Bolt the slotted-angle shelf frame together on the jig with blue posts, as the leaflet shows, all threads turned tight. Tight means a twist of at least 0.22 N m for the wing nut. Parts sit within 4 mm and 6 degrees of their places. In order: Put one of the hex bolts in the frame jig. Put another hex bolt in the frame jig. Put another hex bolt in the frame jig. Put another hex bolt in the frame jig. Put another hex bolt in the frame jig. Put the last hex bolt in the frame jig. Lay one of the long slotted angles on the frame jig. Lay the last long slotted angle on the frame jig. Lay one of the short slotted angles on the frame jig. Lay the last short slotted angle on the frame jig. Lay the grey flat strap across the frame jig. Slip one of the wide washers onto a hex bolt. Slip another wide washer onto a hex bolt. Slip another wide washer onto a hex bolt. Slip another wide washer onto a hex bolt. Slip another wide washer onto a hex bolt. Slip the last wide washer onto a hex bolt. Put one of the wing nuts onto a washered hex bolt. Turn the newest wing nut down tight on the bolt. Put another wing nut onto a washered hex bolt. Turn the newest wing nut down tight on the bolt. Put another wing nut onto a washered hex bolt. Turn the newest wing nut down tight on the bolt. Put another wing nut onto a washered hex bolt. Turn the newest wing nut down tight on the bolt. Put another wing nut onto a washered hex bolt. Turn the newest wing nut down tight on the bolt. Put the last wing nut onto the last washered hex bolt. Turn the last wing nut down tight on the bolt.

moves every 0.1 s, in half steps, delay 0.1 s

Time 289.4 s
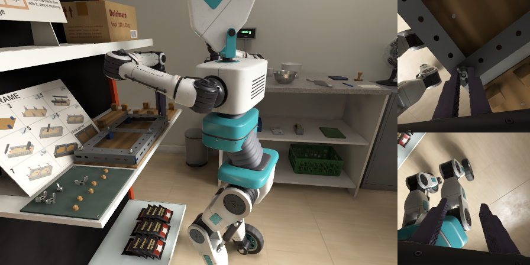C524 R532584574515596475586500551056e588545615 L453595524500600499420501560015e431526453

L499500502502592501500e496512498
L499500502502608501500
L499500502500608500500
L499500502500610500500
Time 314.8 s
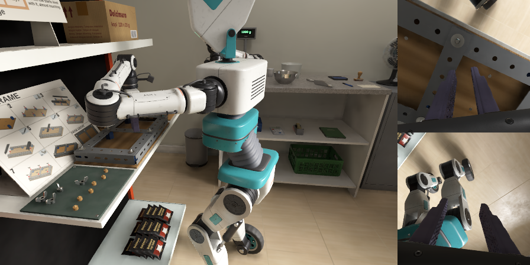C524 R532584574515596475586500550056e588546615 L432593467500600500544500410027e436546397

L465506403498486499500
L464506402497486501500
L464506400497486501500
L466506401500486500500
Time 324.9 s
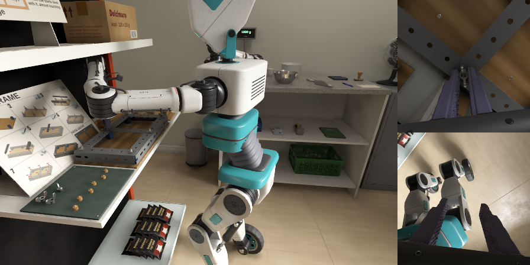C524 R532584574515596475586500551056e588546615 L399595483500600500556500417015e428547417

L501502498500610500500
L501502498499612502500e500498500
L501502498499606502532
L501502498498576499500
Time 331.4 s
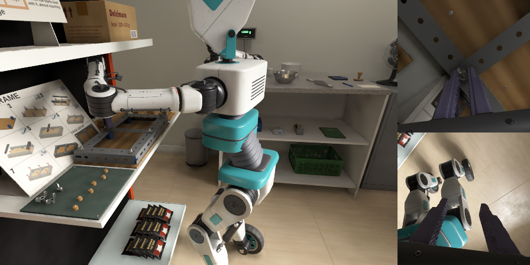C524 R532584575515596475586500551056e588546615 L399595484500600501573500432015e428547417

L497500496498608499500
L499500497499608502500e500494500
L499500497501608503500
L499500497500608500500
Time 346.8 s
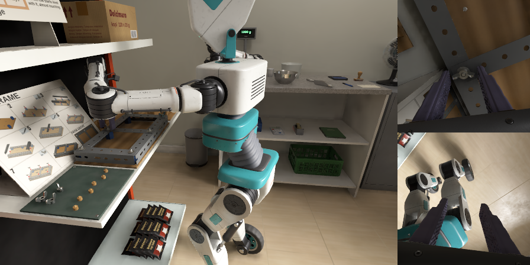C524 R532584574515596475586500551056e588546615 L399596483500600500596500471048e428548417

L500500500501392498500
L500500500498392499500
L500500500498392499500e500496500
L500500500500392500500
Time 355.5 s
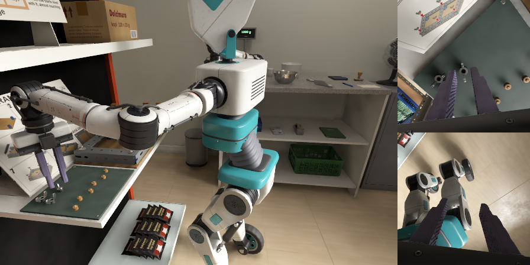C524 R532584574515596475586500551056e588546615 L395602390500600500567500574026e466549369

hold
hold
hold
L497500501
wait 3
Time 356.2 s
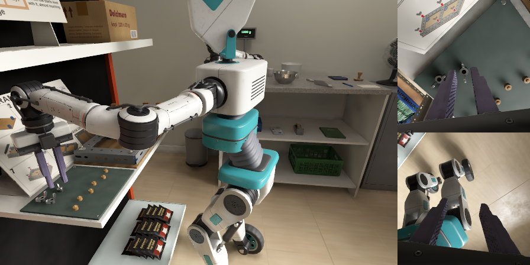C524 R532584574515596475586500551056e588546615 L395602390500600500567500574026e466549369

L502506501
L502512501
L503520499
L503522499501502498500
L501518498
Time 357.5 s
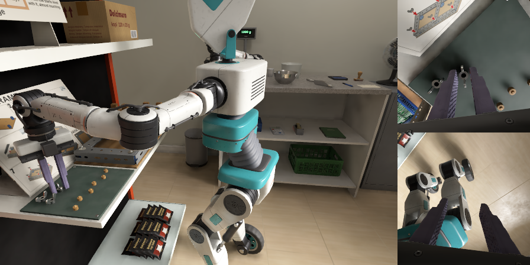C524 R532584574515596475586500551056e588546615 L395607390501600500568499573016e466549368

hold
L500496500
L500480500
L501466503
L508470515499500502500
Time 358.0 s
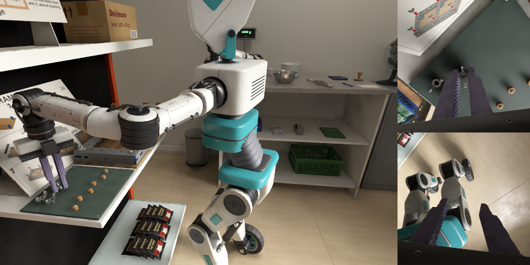C524 R532584574515596475586500551056e588546615 L395605390500600500568499573015e466549368

L517484533500500504500
L531486560501500507500
L541482580502500510500
L547480590502500510500
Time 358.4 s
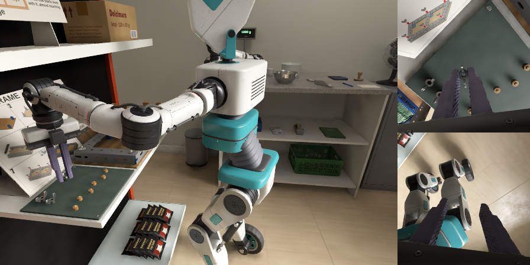C524 R532584574515596475586500551056e588546615 L399600397497600500568502573015e468549367

L548480593503498508500e504506497
L549482595504500506500
L548484597503500504500
L549488595
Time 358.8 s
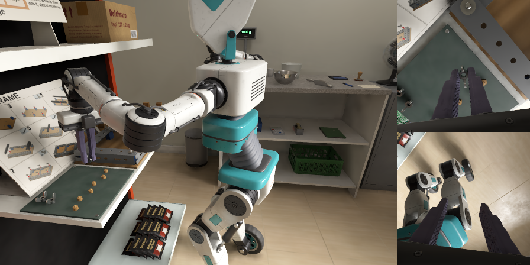C524 R532584574515596475586500551056e588546615 L409596417489599501567507574015e470549367

L549492595
L548496597
L548496597e441492542
L549496595e437488551
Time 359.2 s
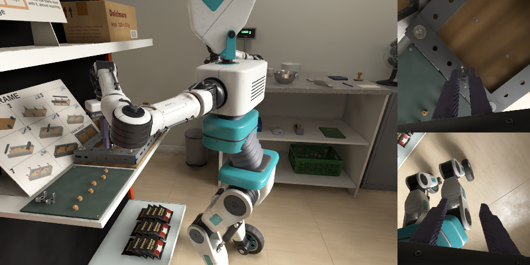C524 R532584574515596475586500551056e588546615 L420594438488599501567507574015e460549373

Re504496497 L549494595502500496500e430486561
L548496597500500491500e426486577
L550494598499500488500e426490586
L548494597499500488500e434488594
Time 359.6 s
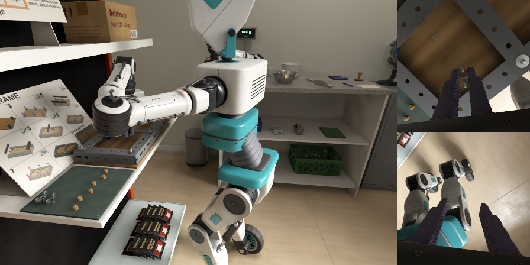C524 R532584574515596475586500551056e588545615 L431593459491600501567506574015e444546386

L546496592501500489500
L536498571500500491500
L524500547502498492500
L511500523
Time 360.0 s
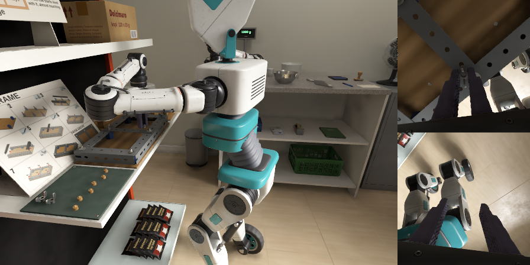C524 R532584575515596475586500551056e588546615 L440592478498600499567502574015e432544406

hold
hold
hold
L500500500
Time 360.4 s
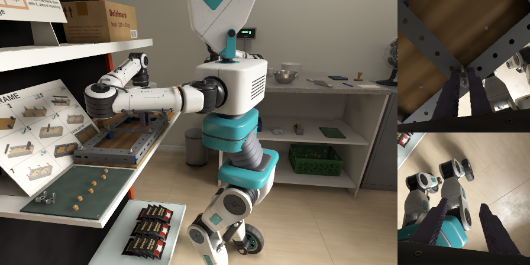C524 R532584574515596475586500551056e588546615 L442592481500600500567499574015e431544409

hold
L503500499
L505500494
L511500487
L517502484
L519502485
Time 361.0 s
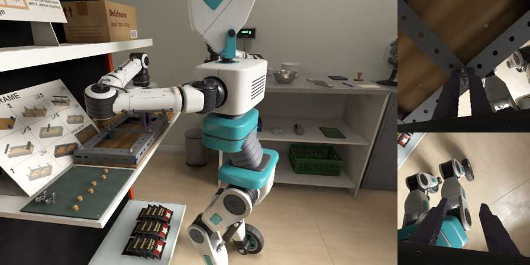C524 R532584574515596475586500551056e588546615 L443592479500600500567500574015e431544407

L512502488
L505502494
hold
hold
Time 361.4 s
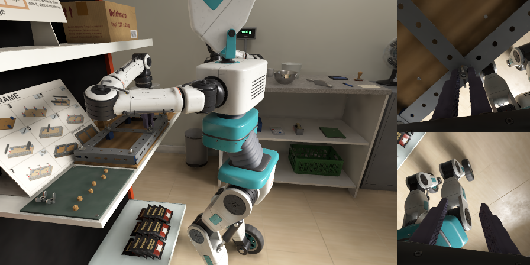C524 R532584574515596475586500551056e588546615 L446593477500600501567499574015e432544405

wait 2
L500502500
L500506500
L500508500
L500508500
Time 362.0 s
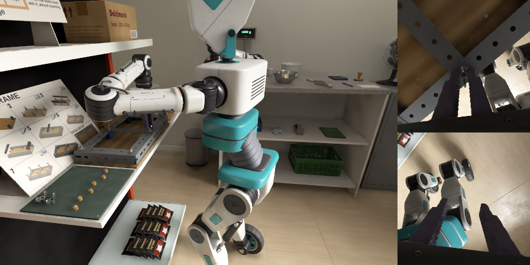C524 R532584574515596475586500551056e588546615 L446594477500600500567500574016e432545405

L500508500
L500508500
L500506500
L500500500
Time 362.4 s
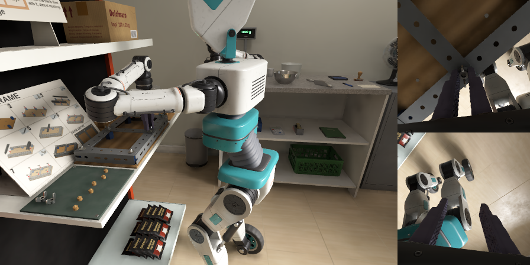C524 R532584574515596475586500551056e588546615 L446595477500600500567500574016e432545405

hold
hold
hold
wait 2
L500500500500508500500
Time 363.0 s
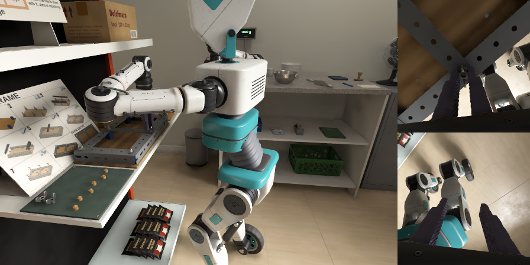C524 R532584574515596475586500551056e588546615 L446595477500600500567499574015e432545405

L500502500500548500500
L500502500500588500500
L500504500500606500500
L500504500500610500500
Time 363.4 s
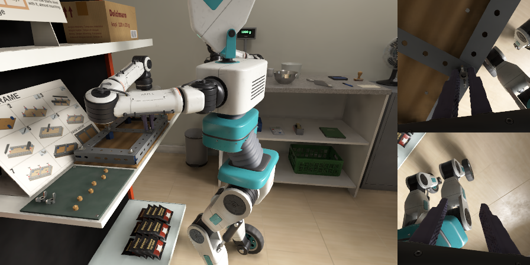C524 R532584574515596475586500551056e588546615 L446595477501600500592499539015e432546405

L500504500500612500500e498506504
L500504500502612501500
L500504500502612501500
L500502500500612500500
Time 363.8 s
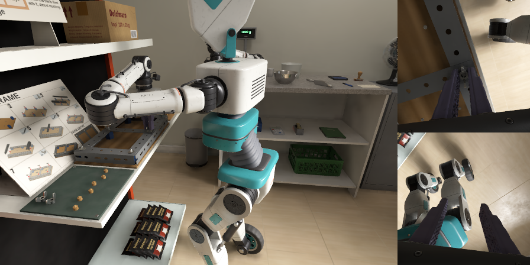C524 R532584574515596475586500551056e588545615 L446595477500600500591500458015e432548406

L500502500500612500500
Re500502500 L500502500500612500500e501494498
L500502500502612501500e504484497
L500502500502610501500
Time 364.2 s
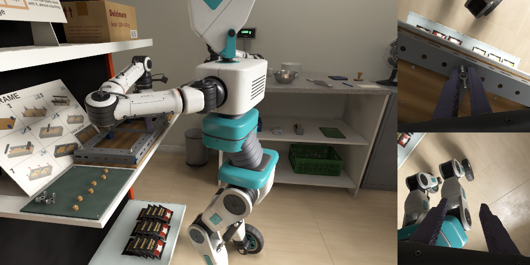C524 R532584574515596475586500550056e588545615 L446595477500600500529500404015e432549406

L500502500502610501500
L500502500500612500500e499506502
L500502500500612500500
L500502500500610500500e502492496
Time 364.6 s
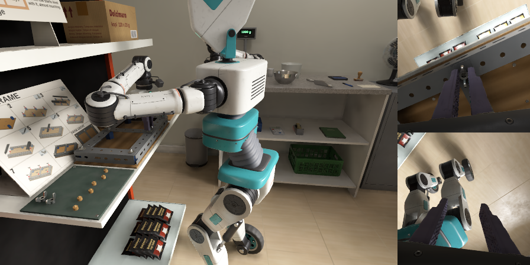C524 R532584574515596475586500551056e588545615 L446595477500600500449500414015e432549406

L500500500500610500500
L500500500500606500532e500500500
L500500500500576500500
L500500500500534500500
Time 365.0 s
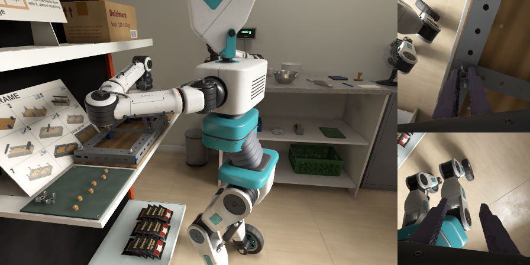C524 R532585574515596475586500551056e588545615 L446595477500600500403500475015e432549406

L500500500500472500500
L500500500500418500500
L500500500500394500500e503488495
L500500500500390500500
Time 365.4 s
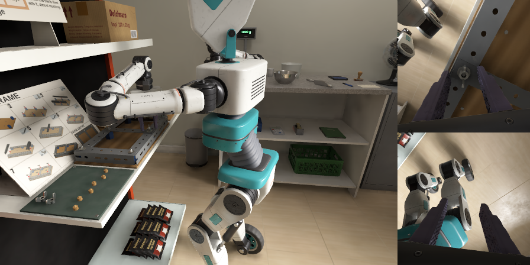C524 R532584574515596475586500551056e588545615 L446595477500600500416500447048e432549406

L500500500500388500500
L500500500500388500500
L500500500498390499500e501488494
L500500500498390499500
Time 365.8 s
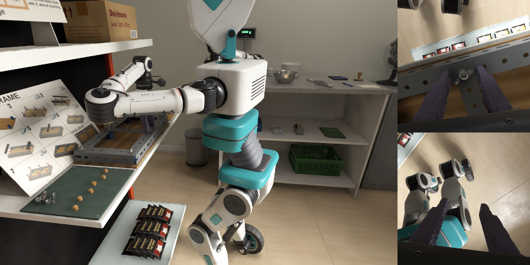C524 R532584574515596475586500551056e588546615 L446595477500600500483500401048e432547405

L500500500500390500500
L500500500500390500500
L500500500500388500500
L500500500500388500500e503490495
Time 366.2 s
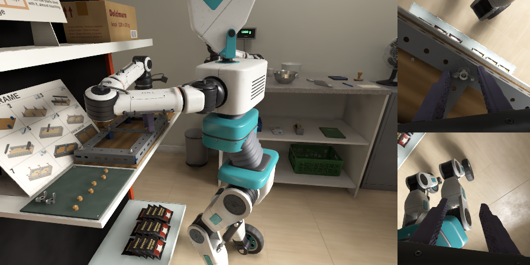C524 R532584574515596475586500551056e588545615 L446595477500600500561500421048e432545405

L500500500500390500500
L500500500498390499500
L500500500498390499500
L500500500500388500500e503490499
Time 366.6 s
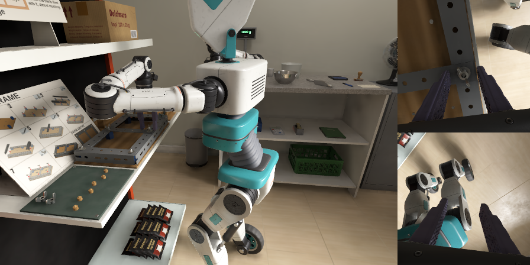C524 R532584574515596475586500551056e588545615 L446595477500600500600500492048e433543404

L502500501500388500500
L500500500500390500500
L500500500500390500500e504488493
L500500500500390500500
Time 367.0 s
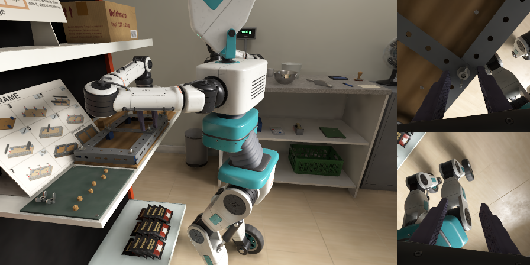C524 R532584574515596475586500550056e588545615 L446595477500600500573500569048e433541404

L500500500500390500500
L500500500499388497500
L500500500501388498500
L500500500500390500500e504488497
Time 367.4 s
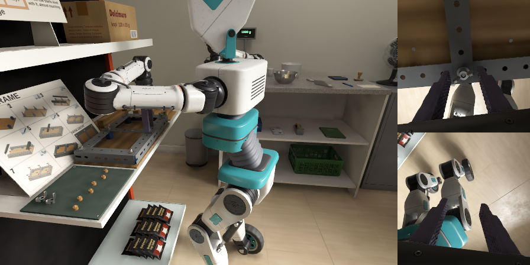C524 R532584574515596475586500551056e588545615 L446595477501600500497500600048e434540404

L500500500498390499500
L500498500500394500460
L500500500500424500460
L500500500500458500460
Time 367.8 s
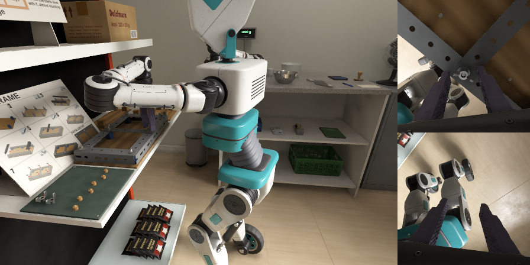C524 R532584575515596475586500551056e588545615 L446595477500600500428500569047e434538403

L500500500500482500463
hold
hold
hold
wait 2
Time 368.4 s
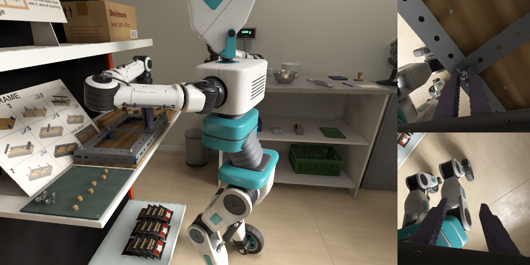C524 R532584574515596475586500551056e588545615 L446595477500600500420500560015e434537403

hold
hold
L501500498
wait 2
L501502498500544500500
L501502498500588500500e499504502
L501502498500604500500
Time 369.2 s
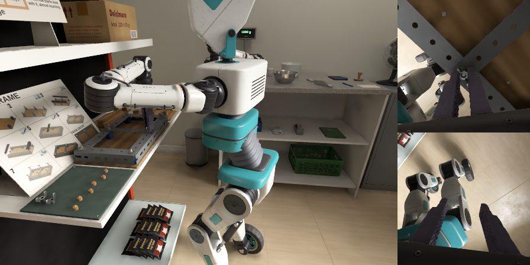C524 R532584575515596475586500551056e588545615 L446595477500600501435499576015e434538403

L501502498498606499500
L501502498498606499500
L501502498500606500500e499504502
L501502498500606500500
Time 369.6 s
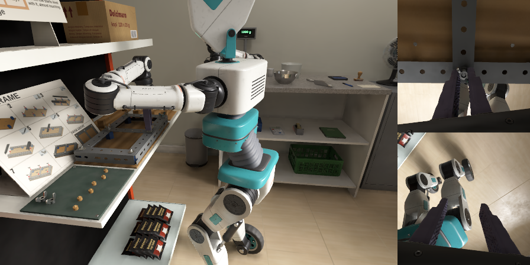C524 R532584575515596475586500551056e588545615 L446595477500600500508500600015e434540403

L501502498500606500500
L501502498500606500500
L501502498500606500500e498506504
L501502498500606500500
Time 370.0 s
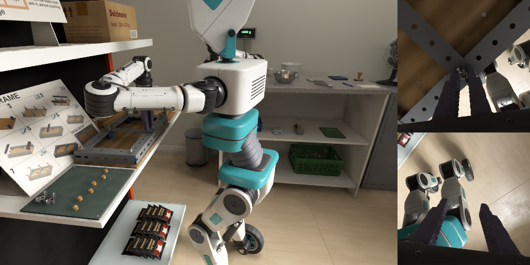C524 R532584575515596475586500550056e588545615 L446595477500600501577499564015e433541403

L501502498500606500500
L501502498500606500500
L501502498500606500500e499504502
L501502498500604500500
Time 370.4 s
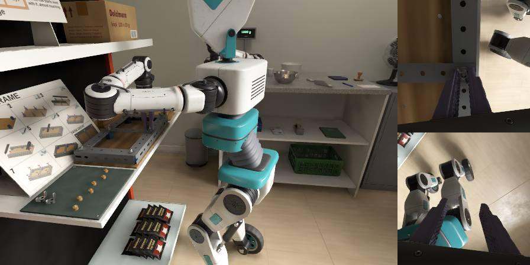C524 R532584575515596475586500551056e588545615 L446595477500600501599500490015e433543404

L503502499500604500500
L503502499500606500500
L503502499500606500500e498506504
L501502498500606500500
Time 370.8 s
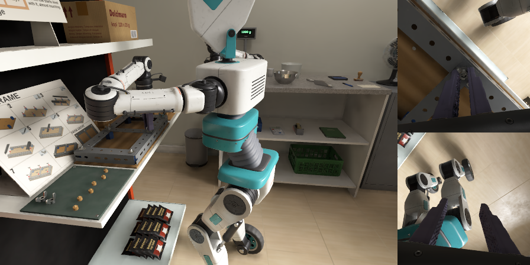C524 R532584574515596475586500551056e588545615 L446595477500600500563500422015e433545404

L501502498500606500500
L501502498500606500500
L503502499500606500500e499504502
L503502499500606500500
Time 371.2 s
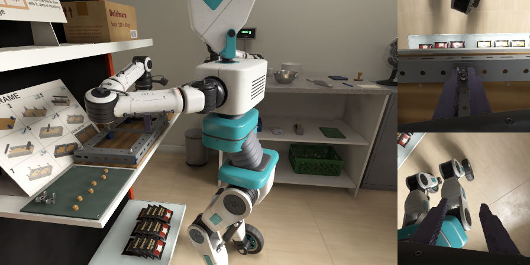C524 R532584575515596475586500551056e588545615 L446595477500600501489501401015e432546405

L503502499498606499500
L501502498498606499500
L501502498500606500500e500506504
L501502498500606500500
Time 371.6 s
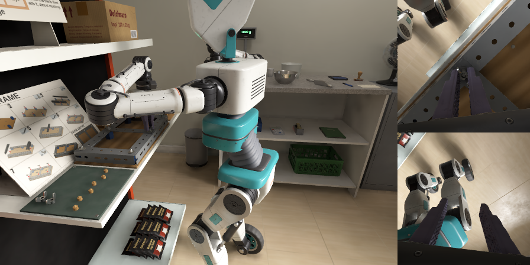C524 R532584575515596475586500551056e588545615 L446595477500600500421500438015e432548406

L501502498500600500533
L501502498498572499500
L501502498498534499500
L501502498498474499500
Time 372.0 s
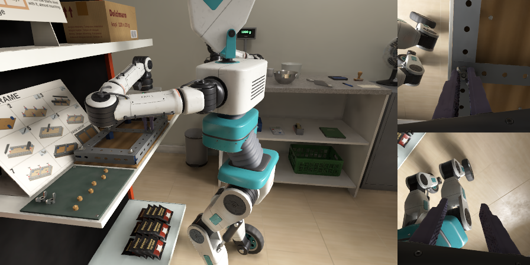C524 R532584575515596475586500550056e588545615 L446595477500600500400500495015e432549406

L500500500500420500500e502490496
L499498502500396500500
L500498500500392500500
L500500500500392500500
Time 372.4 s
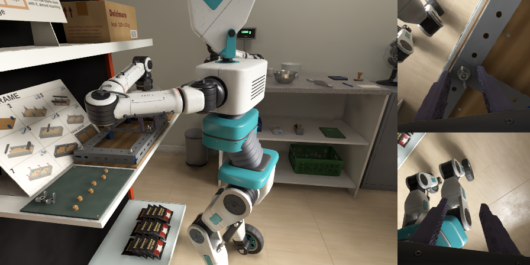C524 R532584574515596475586500551056e588545615 L446595477500600500419500442048e432548406

L500500500500392500500e503488495
L499500502500392500500
L500500500500390500500
L500500500500392500500
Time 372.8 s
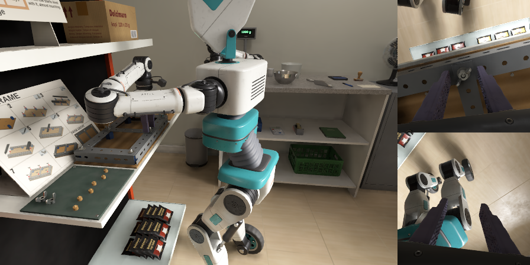C524 R532584574515596475586500551056e588546615 L446595477500600500487500401048e432546405

L500500500498392499500e500492500
L500500500498392499500
L502500501500392500500
L502500501500392500500e503488495
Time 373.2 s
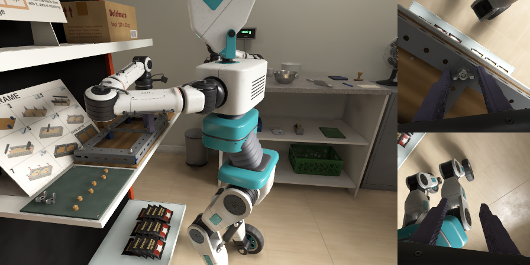C524 R532584575515596475586500551056e588546615 L446595477500600500563500422048e432545405

L500500500500392500500
L498500499500392500500
L500500500500392500500
L500500500498392499500
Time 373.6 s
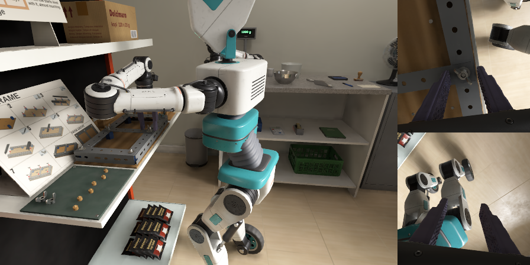C524 R532584574515596475586500551056e588546615 L446595477500600500600500492048e433543404

L500500500498392499500e501488498
L500500500500392500500
L500500500500392500500
L500500500500392500500
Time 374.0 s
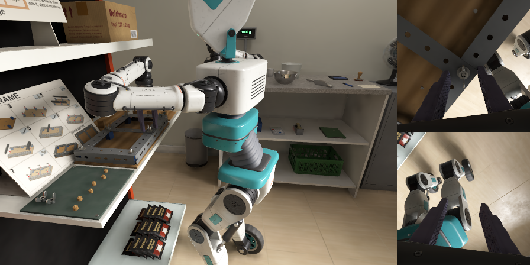C524 R532584574515596475586500551056e588545615 L446595477500600500574500567048e433541404

L500500500500392500500
L500500500500392500500e504488497
L500500500500392500500
L500500500500392500500
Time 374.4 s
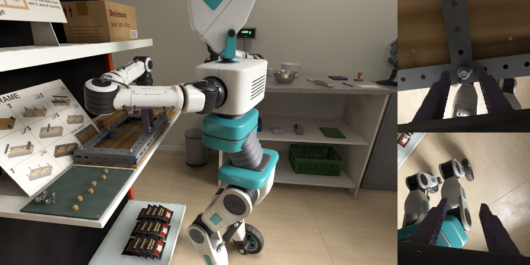C524 R532584574515596475586500551056e588545615 L446595477500600500502500600048e434540404

L500500500501392498500
L500500500501392498500e504492497
L500500500500396500460
L500500500500426500460
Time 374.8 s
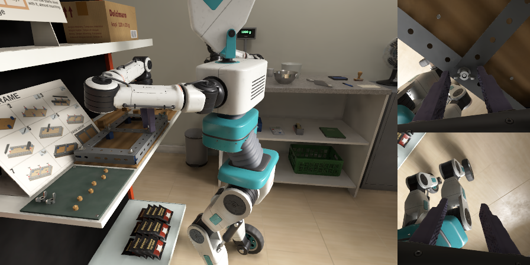C524 R532584574515596475586500551056e588545615 L446595477500600500429500570048e434538403

L500500500500458500460
L500500500500482500500
L500500500500496500490
L501500498498500499493
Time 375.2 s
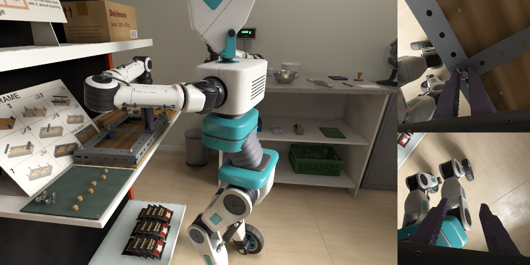C524 R532584574515596475586500551056e588545615 L446595477500600500412500547015e434537403

L501500498500500500493
L500500500500500500491
L500500500500502500483
hold
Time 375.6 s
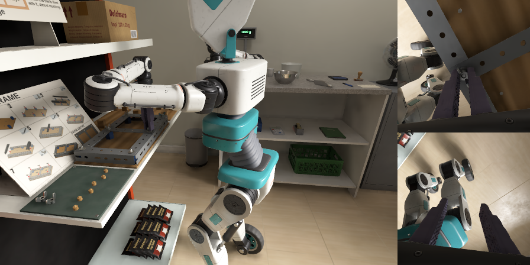C524 R532584574515596475586500551056e588545615 L446595477500600500412500547015e434537403

L502500501500500500500
hold
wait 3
L502500501501546498500
L502502501501590498500e500502500
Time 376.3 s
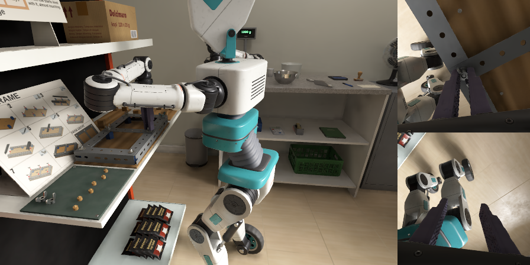C524 R532584574515596475586500551056e588545615 L446595477500600500412500547015e434537403

L502502501500608500500
L502500501500610500500
L502500501501610498500
L503500499501608498500
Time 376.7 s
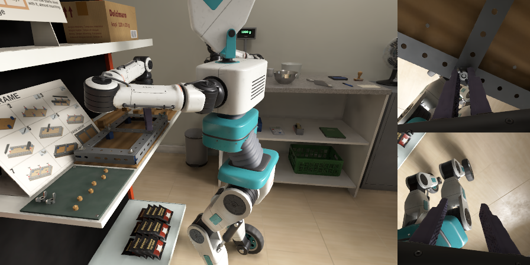C524 R532584574515596475586500551056e588545615 L446595477499600500466500594015e434538404

L503500499501610498500e500504500
L503502499501610498500
L503502499500610500500
L503502499500610500500
